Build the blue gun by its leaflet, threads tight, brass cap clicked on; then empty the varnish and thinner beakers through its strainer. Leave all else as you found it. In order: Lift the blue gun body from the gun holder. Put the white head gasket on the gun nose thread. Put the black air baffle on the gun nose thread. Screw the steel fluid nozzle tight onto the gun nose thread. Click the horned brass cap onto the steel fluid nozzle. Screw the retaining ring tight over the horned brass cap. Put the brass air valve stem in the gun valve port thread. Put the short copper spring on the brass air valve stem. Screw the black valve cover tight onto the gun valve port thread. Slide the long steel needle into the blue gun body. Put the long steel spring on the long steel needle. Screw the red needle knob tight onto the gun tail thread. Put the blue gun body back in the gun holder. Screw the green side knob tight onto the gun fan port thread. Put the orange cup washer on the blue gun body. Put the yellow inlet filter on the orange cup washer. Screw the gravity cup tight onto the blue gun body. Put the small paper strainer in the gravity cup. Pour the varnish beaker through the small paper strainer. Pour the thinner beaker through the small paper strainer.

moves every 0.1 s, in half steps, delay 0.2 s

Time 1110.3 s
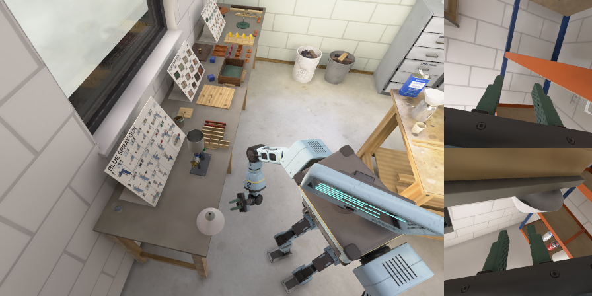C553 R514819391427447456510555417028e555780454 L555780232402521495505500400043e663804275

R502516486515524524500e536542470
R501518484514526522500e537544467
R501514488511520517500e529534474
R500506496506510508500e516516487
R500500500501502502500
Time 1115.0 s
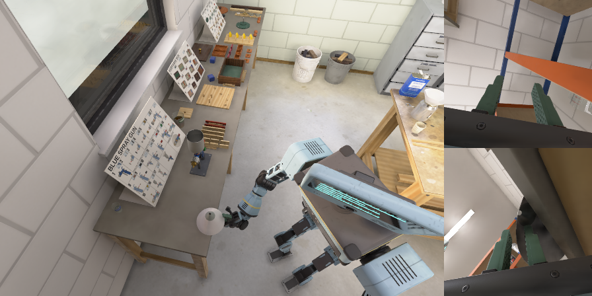C553 R501812374444418485421558479021e567801424 L555780232402521495505500400043e663804275

R500500500500500500497
hold
R500500500500500500497
hold
R500500500500500500497
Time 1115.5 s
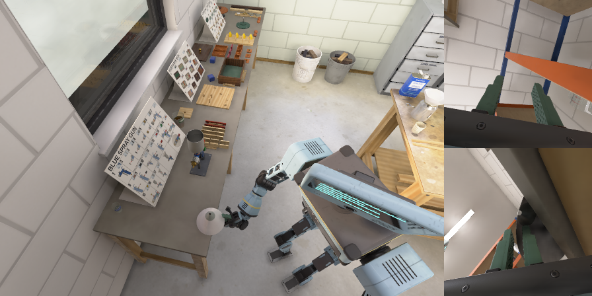C553 R501812374444418485421558479012e567801424 L555780232402521495505500400043e663804275

hold
R500500500500500500497
hold
R500498500
R500484500
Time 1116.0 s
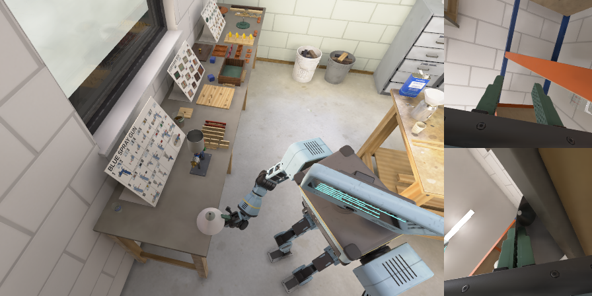C553 R501812374444418485421558479002e567801424 L555780232402521495505500400043e663804275

R500468500e496490531
R500460500
R501460502
R501462502
R501460497501500502500
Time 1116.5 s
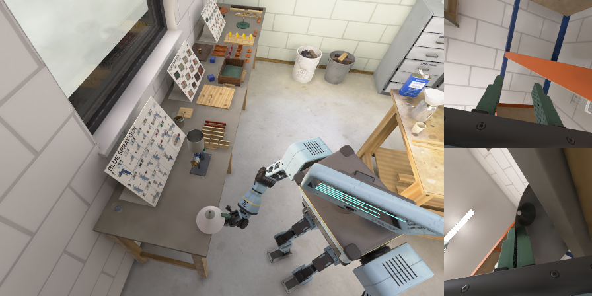C553 R501805374444419485421558479002e567799431 L555780232402521495505500400043e663804275

R503454489501496506500
R505450479500492513500
R509440466503486523500e467486501
R514432454504482529500e459482499
R521430453505482531500e460484496
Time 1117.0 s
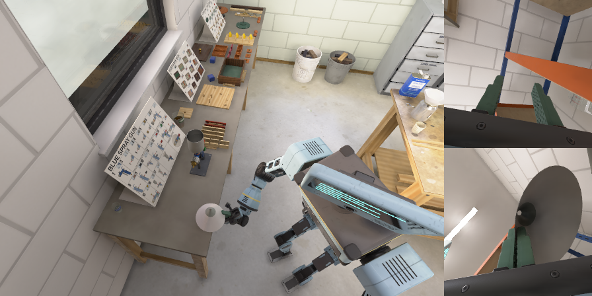C553 R502790370453414481417550475002e563796435 L555780232402521495505500400043e663804275

R525432453506482533500
R528434458506482533500
R532438461506482533500
R534442462506484533500
R538446465507486535500
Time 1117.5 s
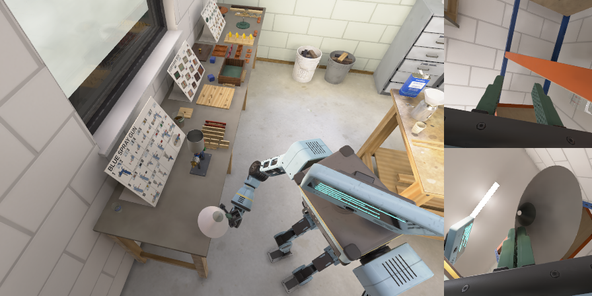C553 R508773359482406472411528463002e554792434 L555780232402521495505500400043e663805275

R540450468507486535500e462474497
R542454472507486535500e462472497
R543458473507488535500e467474497
R543462475507488535500
R544466477507488535500
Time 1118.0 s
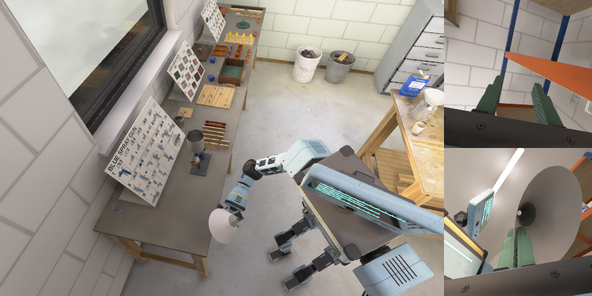C553 R520758349520408466413499452002e544786433 L555780232402521495505500400043e663804275

R544470480507490535500
R543476482507492535500
R544480484508492537500
R544484484508492537500
R542486485506492537500
